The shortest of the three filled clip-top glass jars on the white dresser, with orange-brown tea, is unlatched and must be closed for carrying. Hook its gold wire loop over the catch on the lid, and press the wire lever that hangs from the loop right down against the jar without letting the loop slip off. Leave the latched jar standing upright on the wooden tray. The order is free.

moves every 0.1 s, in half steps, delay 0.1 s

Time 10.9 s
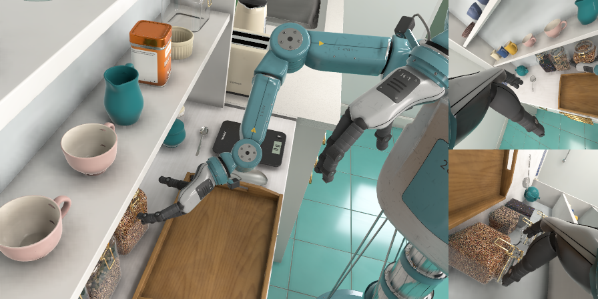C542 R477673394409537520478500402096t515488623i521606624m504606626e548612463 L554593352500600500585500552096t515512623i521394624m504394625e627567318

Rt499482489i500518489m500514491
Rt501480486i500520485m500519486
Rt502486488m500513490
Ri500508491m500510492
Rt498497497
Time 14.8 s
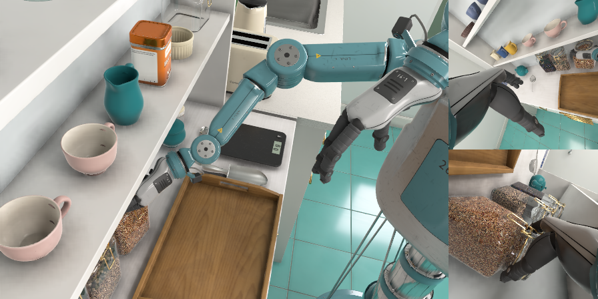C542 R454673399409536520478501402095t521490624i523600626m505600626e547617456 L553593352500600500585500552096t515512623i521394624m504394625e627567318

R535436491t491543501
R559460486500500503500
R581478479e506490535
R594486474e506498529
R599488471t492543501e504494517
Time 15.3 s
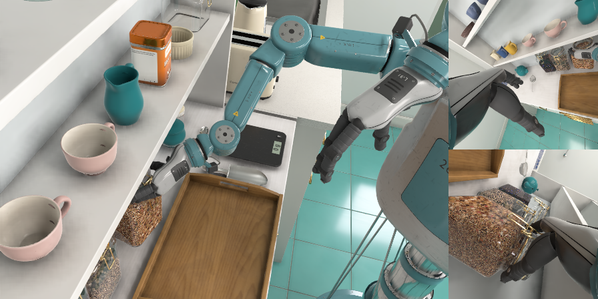C542 R465661396408534521478500402095t519490624i523600626m505600626e548607464 L554593352500600500585500552096t515512623i521394624m504394625e627567318

R600490470e500496503
R599490468e498496493
R599492468t491542501e498502487
R599492465e496502478
R597496464e494506468
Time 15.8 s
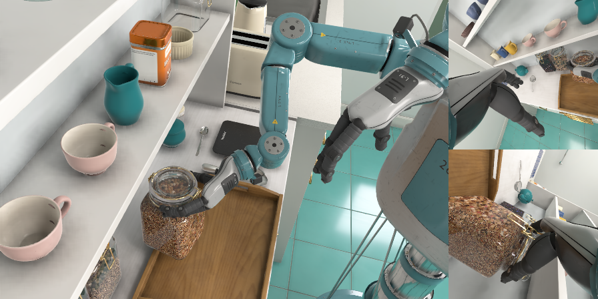C542 R491661389408534521478500402095t519490624i523600626m505600626e548607465 L554593352500600500585500552096t515512623i521394624m504394625e627567318

R588500466e494508459
R560514476e495516466
R532526488e497520476
R513518498e499514489
R503502500e500502494
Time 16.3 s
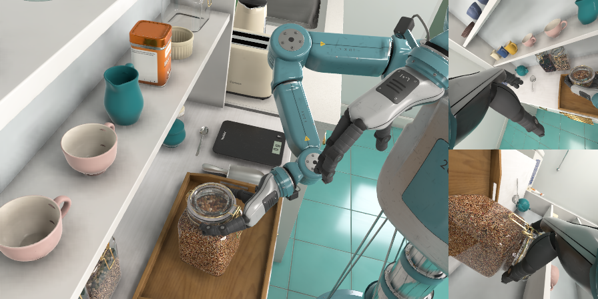C542 R509665382408534521478500402095t517490624i523600626m506600626e547610457 L554593352500600500585500552096t515512623i521394624m504394625e627567318

hold
Rt491542501m500482500
hold
hold
R504492501
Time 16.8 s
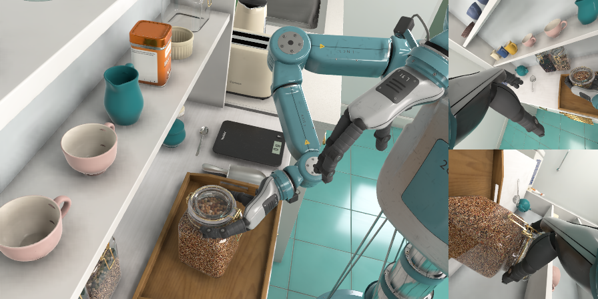C542 R509666382408533521478500402095t516490623i523600626m506600626e547611457 L554593352500600500585500552096t515512623i521394624m504394625e627567318

hold
hold
Rt494542501
hold
hold
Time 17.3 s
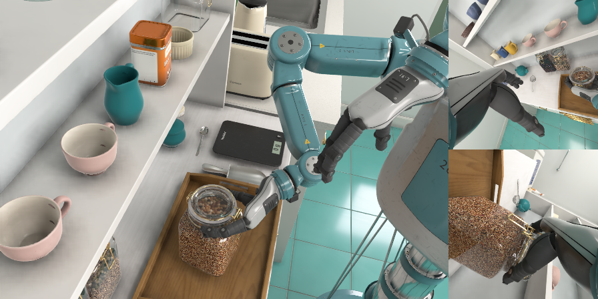C542 R509666382408534521478500402095t515490623i523600626m506601626e547611457 L554593352500600500585500552096t515512623i521394624m504394625e627567318

R504512498
R504530498t495541501i497468501
R503534500
R501522501
R504512501
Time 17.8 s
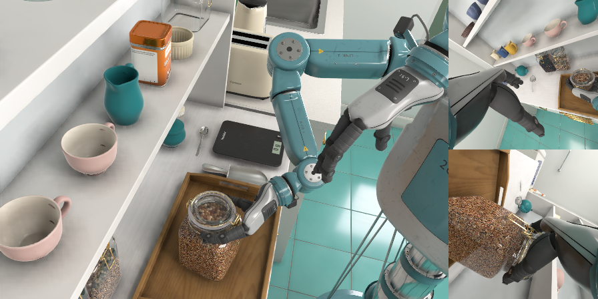C542 R509672382408534521478500402095t515490623i524599626m506600626e547614456 L554593352500600500585500552096t515512623i521394624m504394625e627567318

R503506500t496542501m499482499
R504500498
hold
hold
R501502501t498532503i497477502m499487500
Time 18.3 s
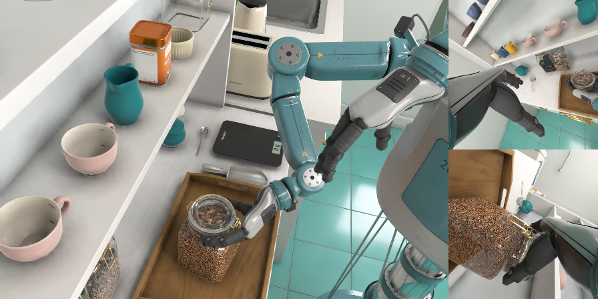C542 R510674382408533521478500402095t515489623i523599626m506600626e547616455 L554593352500600500585500552096t515512623i521394624m504394625e627567318

Rt499511502i499492501m500496500
R500500503t501500500i500501500m500501500
R500498503t500499500i501501500m501501500
Rt499499500i500501500m500502500
R500500503t498499500i500501500m500502500
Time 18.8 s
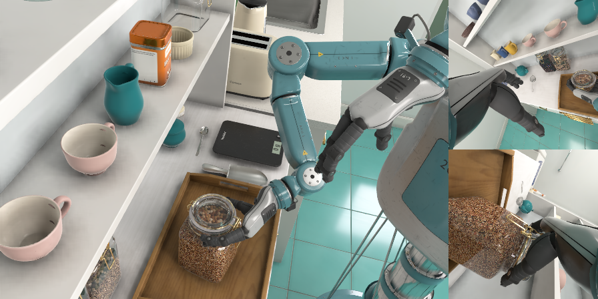C542 R510674382408533520478500402096t517486622i524601625m506601626e547616456 L554593352500600500585500552096t515512623i521394624m504394625e627567318

R500502506t498498499i499505499m500506499
R503500506t498493496i498512495m499511495
R517494499t498488493i497518490m499515492
R534484493t502485489i498517488m499518488e498490490
R549470490500500494500t502486489i499515488m499516488e498482487
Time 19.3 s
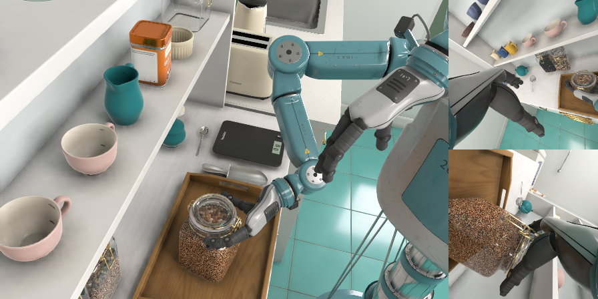C542 R512672383408533520478500402096t515475617i521617618m505615620e547616456 L554593352500600500585500552096t515512623i521394624m504394625e627567318

R559458489500500492500t499491491i500510490m499512490e498478487
R564446485498500490500t498496495i500506495e497476492
R562444486497500489500t499499498e498474487
R539464492
R514488496500502497500
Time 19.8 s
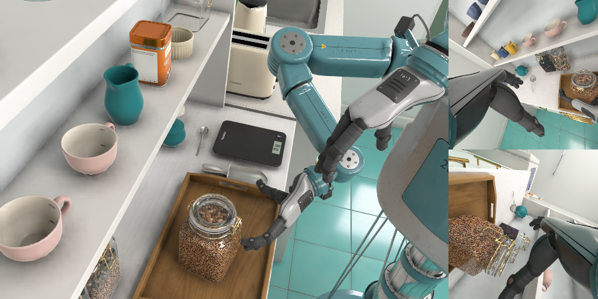C542 R528660379411541519479500402096t515464606i521630607m504630608e546610453 L554593352500600500585500552096t515512623i521394624m504394625e627567318

hold
R500500500
hold
R500500500
hold
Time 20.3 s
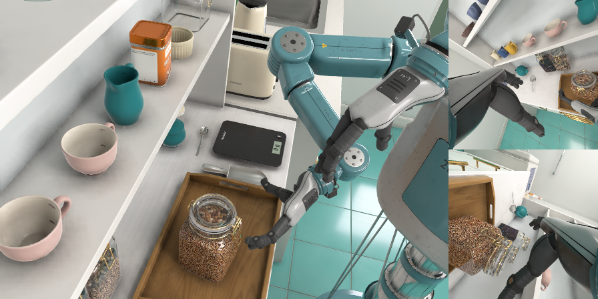C542 R528660379411541520478500402096t515464606i521630607m504630608e546609452 L554593352500600500585500552096t515512623i521394624m504394625e627567318

hold
hold
hold
hold
hold
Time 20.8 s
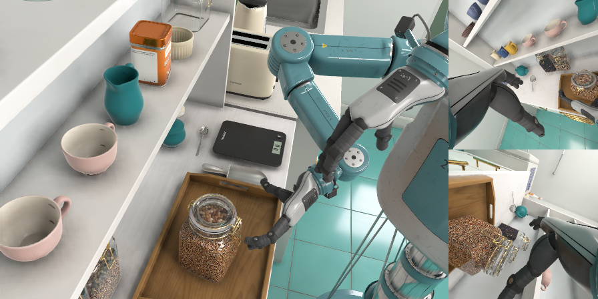C542 R528660379411541520478500403096t515464606i521630607m504630608e546609452 L554593352500600500585500552096t515512623i521394624m504394625e627567318

hold
hold
hold
hold
hold
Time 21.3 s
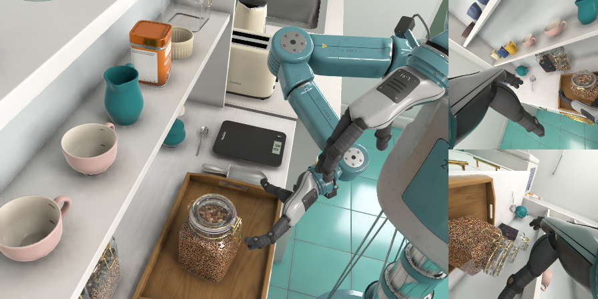C542 R528660379411541520478500403096t515464606i521630607m504630608e546609452 L554593352500600500585500552096t515512623i521394624m504394625e627567318

done
